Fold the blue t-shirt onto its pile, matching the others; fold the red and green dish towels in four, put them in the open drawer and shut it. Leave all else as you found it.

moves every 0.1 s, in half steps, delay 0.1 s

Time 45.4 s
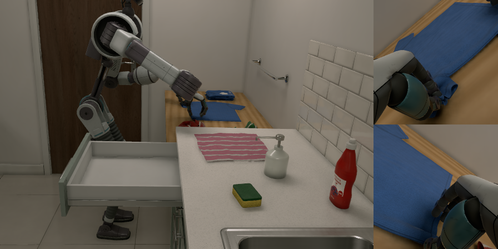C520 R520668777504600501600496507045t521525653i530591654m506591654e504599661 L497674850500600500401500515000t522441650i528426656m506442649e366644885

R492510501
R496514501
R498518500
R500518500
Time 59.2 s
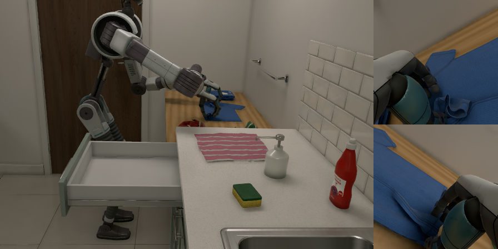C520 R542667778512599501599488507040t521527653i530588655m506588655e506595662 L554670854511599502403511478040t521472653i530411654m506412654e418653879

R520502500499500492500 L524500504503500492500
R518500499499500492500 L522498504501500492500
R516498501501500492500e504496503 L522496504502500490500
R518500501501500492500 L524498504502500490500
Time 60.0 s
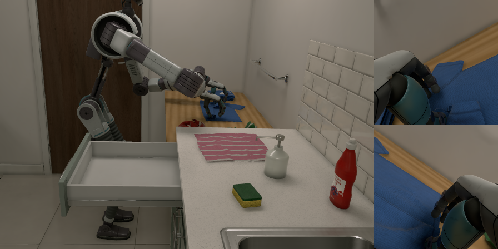C520 R551668779520598501598480507040t521527653i530588655m506588655e507596663 L565669856520598505405521478040t521472653i530411654m506412654e423653877

R524500502 L528500503
R524500500e505492505 L528500503
R522500500e505490505 L528500505
R522502500e505494505 L528500505
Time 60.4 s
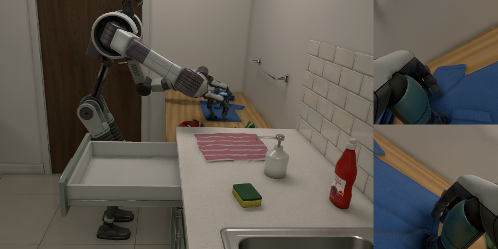C520 R556668779520598501598480507040t521527653i530588655m506588655e507595663 L571670857520598505405521478040t521472653i530411654m506412654e428653876

R522504502 L528502505
R522500502 L528502505
R524490500 L526490505500500500500
R524484500500500502500 L520484504500500502500
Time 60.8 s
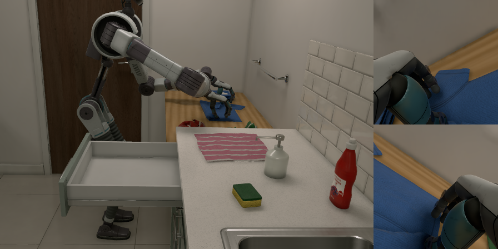C520 R561668779520598501598480507040t521527653i530588655m506588655e508594664 L577670858520598505405521478040t521472653i530411654m506412654e433652875

R524478500 L520478504500500502500
R526476501500500502500e509478504 L520480504499500504500
R524482500499500504500e509480504 L520482504
R522482502e508484503 L518482503500500502500
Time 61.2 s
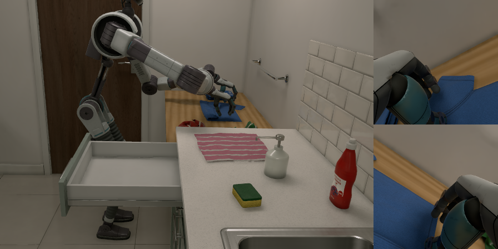C520 R566664779519598501598481507040t521527653i530588655m506588655e510591665 L581666859518598504404519478040t521472653i530411654m506412654e439650875

R512490500e504492501 L512490500
hold
R500500500
hold
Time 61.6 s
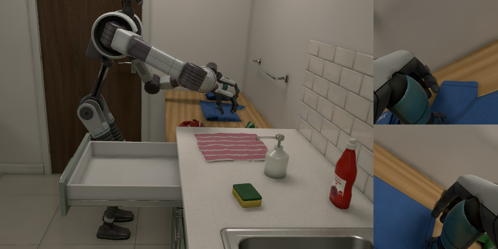C520 R569662780518598501598482507040t521527653i530588655m506588655e511589666 L584664859517598504404518478040t521472653i530411654m506412654e443648875

R504500501500500502500t501502500i500498500m500498500 L504500501500498502500t500499500i500501500m500501500
R524502502501502506500t501505500m500499500 L523504498499498506500
R548506505500502510500t501508499i500496499m500498499 L546506492496496511500
R560508507499502514500t500501500i500499500m500499500e517486528 L559508490496496513500
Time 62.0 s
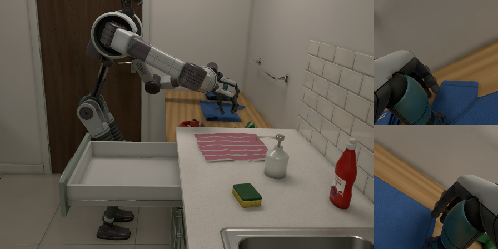C520 R571662780516599501599484506037t521529653i530587655m506587655e511589666 L585664859515599504404516477039t521471653i530412654m506412654e445648874

R558510507499502514500e519486530 L557510490497496514500
R542512506500502510500e512494523 L540512493498498510500
R524516504501500508500t500498500 L523514496499498508500
R516518501501500506500 L515516497499500506500
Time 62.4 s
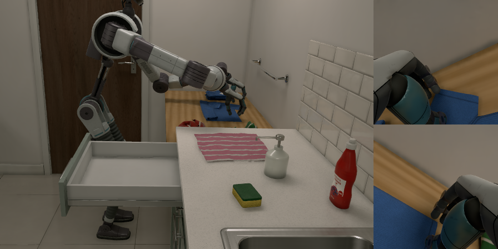C520 R582665781506600500600494505035t521531653i530586655m506586655e515587672 L596666857506600502403506475038t521471653i530412654m506413654e459643869

R514518501501500504500 L515516497497500504500
R508520501500500502500 L513518498
R504518501 L506518501500500502500
R500516500500500500500 L500516502
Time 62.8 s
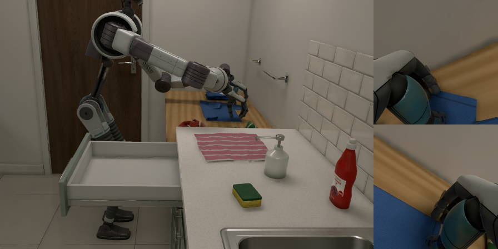C520 R585669782502600500600498505036t521530653i530586655m506586655e515588675 L599670856502600500403502474038t521471653i530412654m506413654e462642867

R500514500 L498514500
R498514500 L498516500
R500514500 L500516500
R500510500
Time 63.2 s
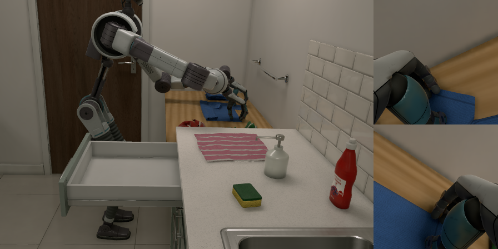C520 R585672782502600500600498505036t521530653i530586655m506586655e515590675 L599673856501600500403502474038t521471653i530412654m506413654e462643866

hold
hold
hold
Rm500501500 L500504500
L500508500
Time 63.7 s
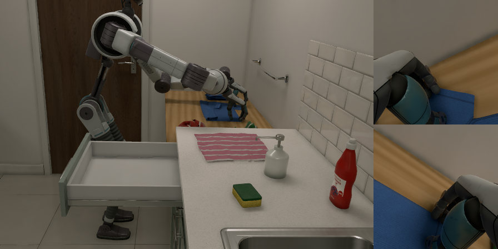C520 R585673782502600500600498505036t521530653i530586655m506586655e514591675 L599675856502600500403502474038t521471653i530412654m506413654e462643866

hold
hold
Lt500499500i500502500m500502500
R498504500t500504499i500497499m500498499 L498504500t501496500m500501500
R496504499t501509499i500494499m500497499 L496504499t501492498i500505499m500502499
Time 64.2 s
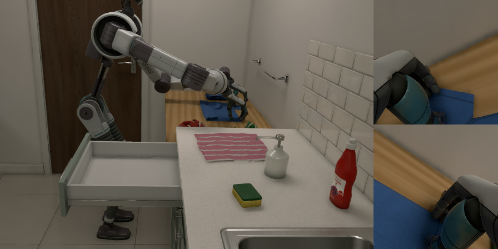C520 R585673782502600500600498505036t521530653i530586655m506587655e514591675 L599675856502600500403502474037t521471653i530413654m506413654e462643866

R496504499t501511498i500493499m500496499 L496504499t501488498i500507499m500504499
R498504500e502494500 L498504500
R498504500t501506499i500496499m500497500 L498504500
R498502500t500504499i500496499m500497499 L498502500t500495499i500503499m500503500
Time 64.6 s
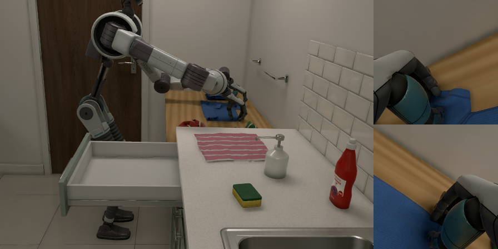C520 R584673782502600500600498505021t522540651i530579654m506583653e514590675 L598675856501600500403502474022t522461652i530419653m506417653e461644866

R496502499t500503500m500497500 L496502499t500496499i500503499m500503500
R496502499t500503500i500497500 L496502499t500496499
R496502499m500498500 L496502499i500502500m500502500
R496502499t500503500i500497500m500497500 L496502499t500497500i500502500m500502500
